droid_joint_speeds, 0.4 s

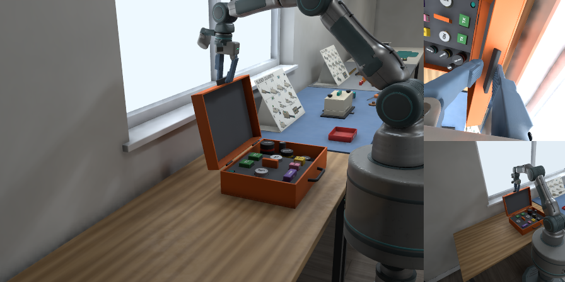R joints 5 39 64 4 73 76, 711 -38 377, 7 5 -100, 99 14 8, 23. Torso joints 251. Base. Camera -247 1276 685, 58 -75 -32, -80 -60 -3

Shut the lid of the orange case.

[0.30, -0.76, 1.28, 0.70, -0.82, -0.79, 0.74, 0.000, 0.000, 0.000, 0.000]
